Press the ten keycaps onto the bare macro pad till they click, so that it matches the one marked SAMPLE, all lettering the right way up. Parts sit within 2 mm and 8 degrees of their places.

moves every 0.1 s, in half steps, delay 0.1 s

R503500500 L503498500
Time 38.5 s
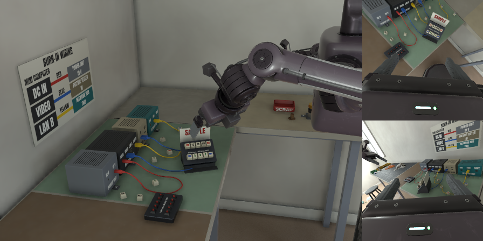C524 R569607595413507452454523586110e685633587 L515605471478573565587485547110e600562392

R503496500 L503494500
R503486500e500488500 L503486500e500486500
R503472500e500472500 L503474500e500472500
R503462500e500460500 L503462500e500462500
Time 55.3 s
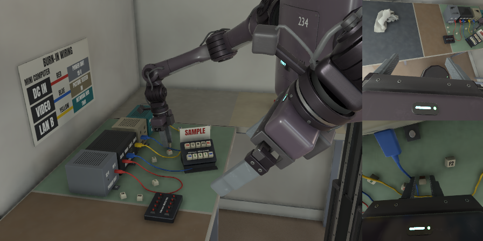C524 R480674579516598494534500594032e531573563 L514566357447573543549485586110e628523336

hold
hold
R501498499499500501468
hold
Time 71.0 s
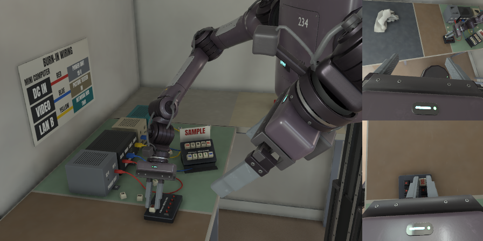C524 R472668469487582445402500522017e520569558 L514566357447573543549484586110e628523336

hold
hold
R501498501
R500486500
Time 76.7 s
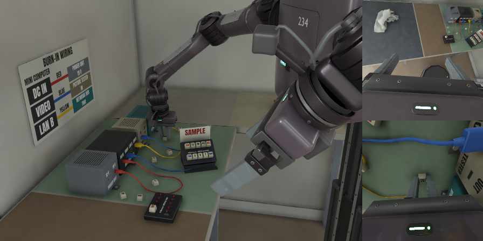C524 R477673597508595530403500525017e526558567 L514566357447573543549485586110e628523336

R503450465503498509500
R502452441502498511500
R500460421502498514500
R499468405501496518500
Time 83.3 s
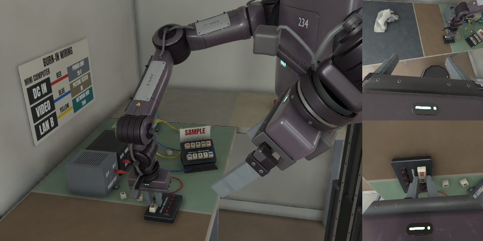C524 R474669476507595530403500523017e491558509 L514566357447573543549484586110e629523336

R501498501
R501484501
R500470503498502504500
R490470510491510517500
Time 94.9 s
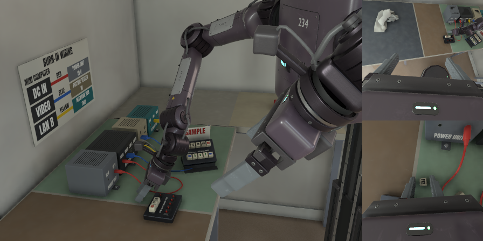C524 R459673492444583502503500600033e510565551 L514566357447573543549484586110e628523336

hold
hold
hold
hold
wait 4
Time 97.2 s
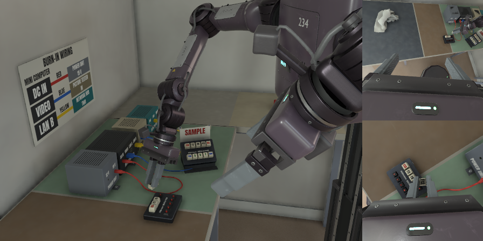C524 R471659486471589464421499561016e518550564 L514566357447573543549484586110e628523336

R523508489486450505500
R516508493489466505500
R511506498494482503500
hold
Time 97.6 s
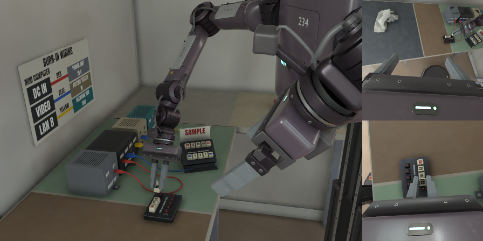C524 R475661483484584448404500529016e519550564 L514566357447573543549484586110e628523336

hold
hold
R500512500500500500500
R500524500500498500500
R500524500
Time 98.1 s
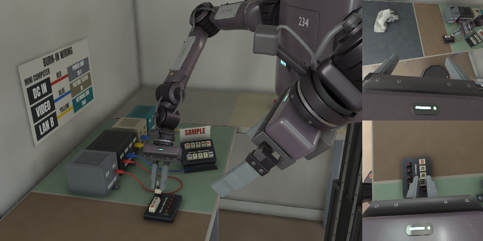C524 R476662483486583446403500524016e518551563 L514566357447573543549484586110e628523336

R501518501
R501512501
R503510503
R503512500
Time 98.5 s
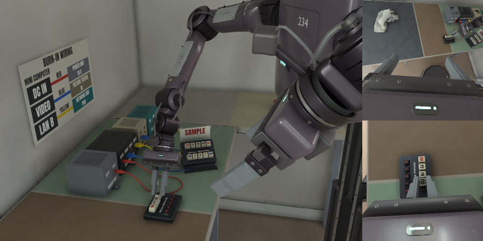C524 R475666483487583446403500523016e516553561 L514566357447573543549484586110e628523336

R503516500
R503518500
R501522501
R501524501
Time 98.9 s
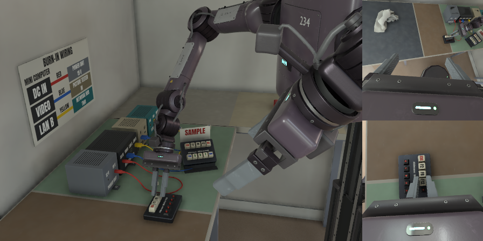C524 R475668483486583445403499523016e516554561 L515566357447573543549485586110e628523336

R503526500
hold
R503522503
R504512502
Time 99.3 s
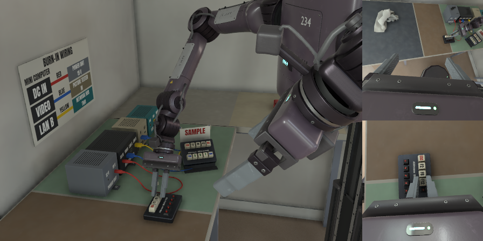C524 R475668483486582445403499523017e516554561 L515566357447573543549485586110e628523336

R503500500
R503492500
R503486500
hold
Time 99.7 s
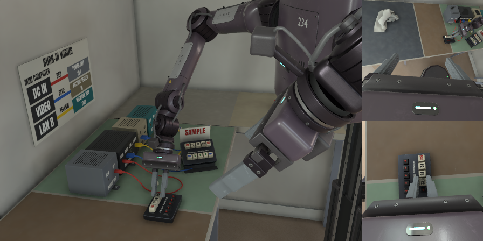C524 R475668483487583446403500523017e516554561 L513566357447573543549484586110e628523336

hold
hold
hold
R501502501
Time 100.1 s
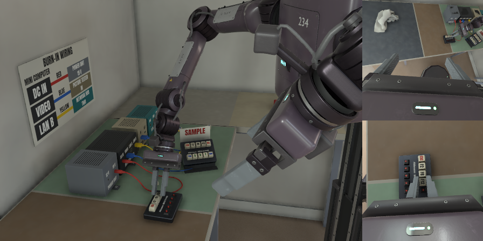C524 R476667483487583446403499523017e517553561 L514566357447573543549485586110e629523336

R501508501500500500515
hold
hold
hold
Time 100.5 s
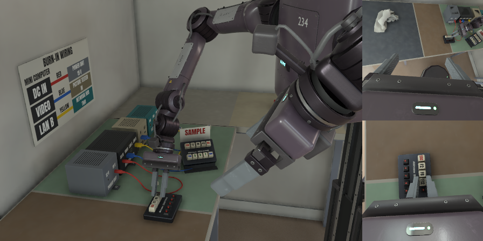C524 R475668483487583446403500523017e516554561 L514566357447573543549484586110e628523336

hold
hold
R501498501
R501486501
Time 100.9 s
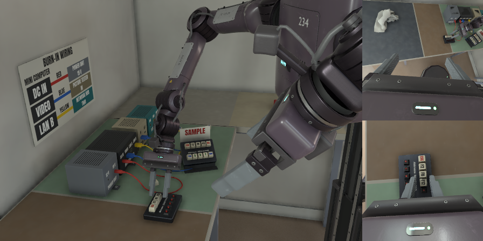C524 R476668483487583446403500523032e516554561 L514566357447573543549484586110e628523336

R501472504501504499500
R504460516506518495500
R505454528513536491500
R506460538517554489500
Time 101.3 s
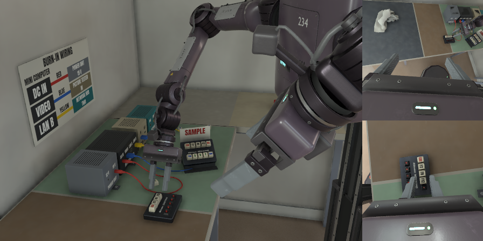C524 R476661485484586451406501533032e519551564 L514566357447573543549484586110e628523336

R507470546519564491500
R507480548517568495500e518488513
R505484550513570499500e512490507
R505486553507572502500
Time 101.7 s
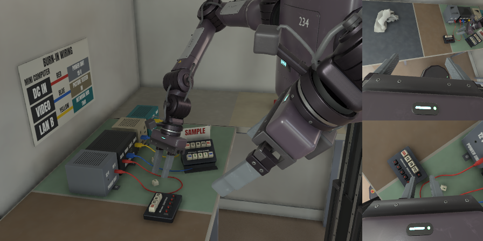C524 R477655495470592473432499573032e525547568 L514566357447573543549484586110e628523336

R508490553503572506500
R508492553497572508500
R507492554493574512500
R508494555488574514500
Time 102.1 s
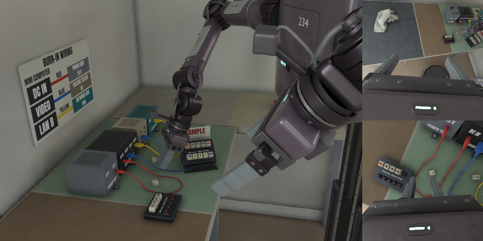C524 R477653505459591492474497596032e530547571 L514566357447573543549484586110e628523336

R508496555483572514500
R507496557478570512500
R507496557476570512500
R507498554474568510500
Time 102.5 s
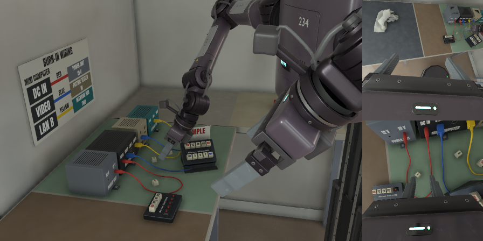C524 R479652519449586508534512593032e537547574 L514566357447573543549484586110e628523336

R508500553473566509500
R507502551473564506500
R507502551472562502500
R505504550472560499500
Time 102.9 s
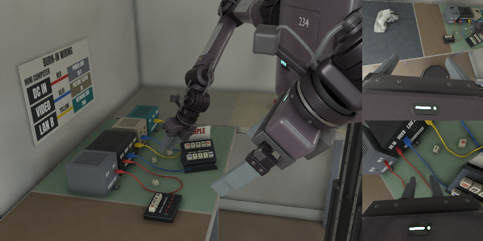C524 R480652530451586516573531561032e543545576 L514566357447573543549484586110e628523336

R507504548472560496500
R507504546475560493500
R507504546476560489500
R507506546481562485500
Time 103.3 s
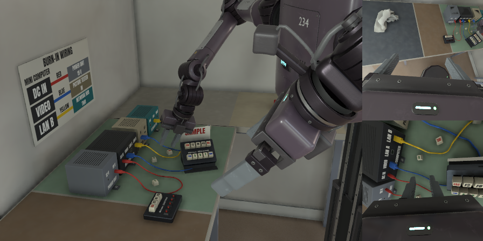C524 R481653541462591518592536516032e546543577 L514566357447573543549484586110e628523336

R507508546482562481500
R504510545485564478500
R506512547489566477500e452506487
R506514544494566473500
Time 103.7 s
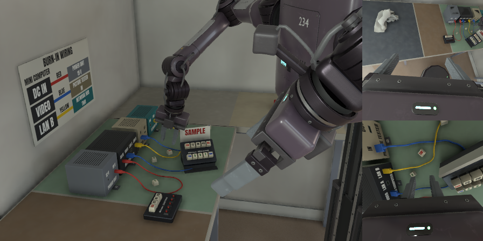C524 R482656551485597519592521467032e541544576 L514566357447573543549484586110e628523336

R504514543498564472500
R509518538504560469500
R506520536508554471500
R505524531511546473500
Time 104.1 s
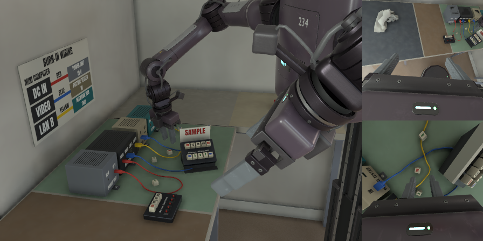C524 R483659559512597519572504431032e528547570 L514566357447573543549485586110e628523336

R506528527512538478500
R505528517509524486500
R504526510506514492500
R503514506
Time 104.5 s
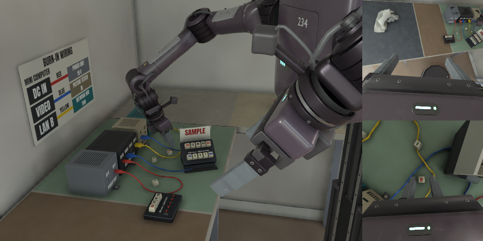C524 R483665565534592519550500414032e516554560 L514566357447573543549485586110e628523336

R503504503
hold
hold
R500510503500502500500
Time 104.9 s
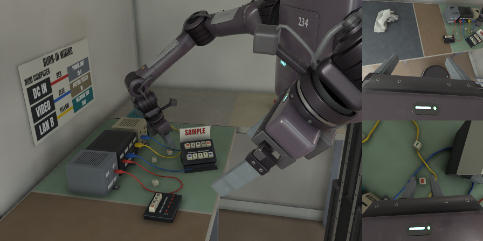C524 R483667566536591520548500412032e514556558 L514566357447573543549485586110e629523336

R498522504
R500526503500502500500
R501522501
R501514501
